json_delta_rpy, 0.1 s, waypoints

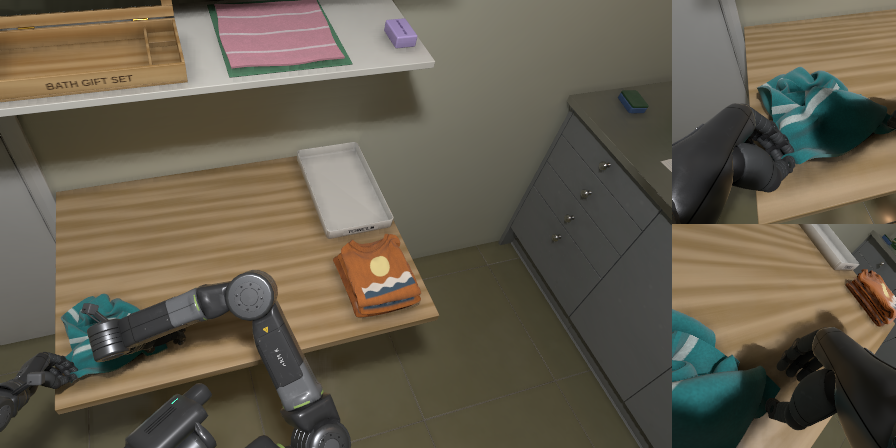R 557 -104 34, 5 -1 -100, 14 -99 2, 36, tips 15 21 124, 21 72 125, 4 72 125, -12 73 122, -28 75 109. L 599 93 42, -17 -52 -84, -95 31 0, 0, tips 16 -44 122, 20 -58 125, 4 -56 123, -13 -53 121, -28 -55 110. Base. Camera -99 56 1244, 43 -47 -77, -66 -75 9

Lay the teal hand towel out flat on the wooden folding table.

{"right": {"position": {"x": 2.2, "y": 1.7, "z": -8.7}, "grip": 0.38, "thumb": {"thumb_x": 0.0, "thumb_y": -0.8, "thumb_z": 0.2}, "index": {"index_x": 0.0, "index_y": 0.9, "index_z": -0.1}, "middle": {"middle_x": 0.0, "middle_y": 0.3, "middle_z": -0.3}, "ring": {"ring_x": 0.0, "ring_y": 0.3, "ring_z": 0.0}, "little": {"little_x": 0.2, "little_y": 0.3, "little_z": 0.0}}, "left": {"position": {"x": 0.0, "y": -1.0, "z": -0.8}, "rotation": {"roll": 0.5, "pitch": 0.1, "yaw": 0.2}, "thumb": {"thumb_x": 2.5, "thumb_y": -22.1, "thumb_z": -11.4}, "index": {"index_x": -0.2, "index_y": 17.0, "index_z": -7.0}, "middle": {"middle_x": 0.6, "middle_y": 3.8, "middle_z": -1.9}, "ring": {"ring_x": 0.0, "ring_y": 0.1, "ring_z": 0.0}, "little": {"little_x": 0.1, "little_y": 0.0, "little_z": 0.0}}, "base": {"forward": 0.1, "left": 0.7, "turn_left": 0.0}}
